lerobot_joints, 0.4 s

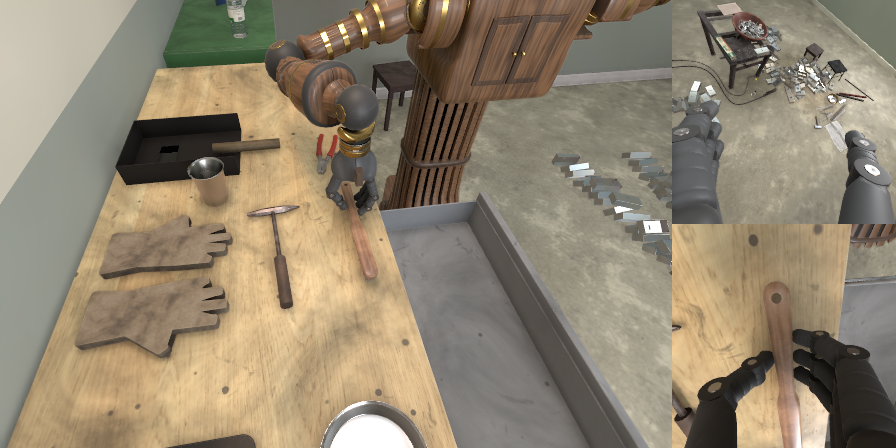R joints 4 72 115 -105 100 114, 431 -466 193, 1 0 -100, -1 100 0, 18, tips 0 -19 145, 23 17 147, 0 17 147, -23 16 147. L joints 41 95 111 -117 101 -27, 453 628 584, 54 56 -63, 79 -60 15, 126, tips 0 76 145, 23 -74 147, 0 -74 147, -23 -74 147. Torso joints 710. Camera 960 -590 745, -65 11 -76, 15 99 1
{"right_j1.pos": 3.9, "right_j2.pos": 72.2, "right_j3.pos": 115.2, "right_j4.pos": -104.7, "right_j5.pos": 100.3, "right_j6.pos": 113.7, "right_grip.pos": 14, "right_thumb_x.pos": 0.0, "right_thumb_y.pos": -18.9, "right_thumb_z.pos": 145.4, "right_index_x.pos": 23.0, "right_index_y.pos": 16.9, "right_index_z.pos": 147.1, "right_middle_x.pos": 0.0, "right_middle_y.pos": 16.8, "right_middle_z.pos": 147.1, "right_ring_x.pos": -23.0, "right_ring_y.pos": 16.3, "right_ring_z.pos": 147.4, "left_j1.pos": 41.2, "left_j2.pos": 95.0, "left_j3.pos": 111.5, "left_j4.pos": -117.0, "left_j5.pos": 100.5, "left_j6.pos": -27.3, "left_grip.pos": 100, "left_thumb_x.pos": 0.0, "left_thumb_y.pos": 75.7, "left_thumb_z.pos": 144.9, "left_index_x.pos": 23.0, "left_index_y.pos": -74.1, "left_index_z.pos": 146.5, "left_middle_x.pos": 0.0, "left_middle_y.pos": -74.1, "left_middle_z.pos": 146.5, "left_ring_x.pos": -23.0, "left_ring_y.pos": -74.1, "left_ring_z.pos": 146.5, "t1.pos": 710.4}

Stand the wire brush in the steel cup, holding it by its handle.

{"right_j1.pos": 4.0, "right_j2.pos": 72.0, "right_j3.pos": 115.2, "right_j4.pos": -104.9, "right_j5.pos": 100.5, "right_j6.pos": 113.5, "right_grip.pos": 0, "right_thumb_x.pos": 0.0, "right_thumb_y.pos": 2.9, "right_thumb_z.pos": 134.9, "right_index_x.pos": 23.0, "right_index_y.pos": 5.3, "right_index_z.pos": 142.8, "right_middle_x.pos": 0.0, "right_middle_y.pos": 6.4, "right_middle_z.pos": 143.0, "right_ring_x.pos": -23.0, "right_ring_y.pos": 5.2, "right_ring_z.pos": 142.7, "left_j1.pos": 43.1, "left_j2.pos": 92.5, "left_j3.pos": 111.5, "left_j4.pos": -119.0, "left_j5.pos": 102.9, "left_j6.pos": -28.6, "left_grip.pos": 100, "left_thumb_x.pos": 0.0, "left_thumb_y.pos": 75.8, "left_thumb_z.pos": 144.9, "left_index_x.pos": 23.0, "left_index_y.pos": -74.1, "left_index_z.pos": 146.5, "left_middle_x.pos": 0.0, "left_middle_y.pos": -74.1, "left_middle_z.pos": 146.5, "left_ring_x.pos": -23.0, "left_ring_y.pos": -74.1, "left_ring_z.pos": 146.5, "t1.pos": 710.7}
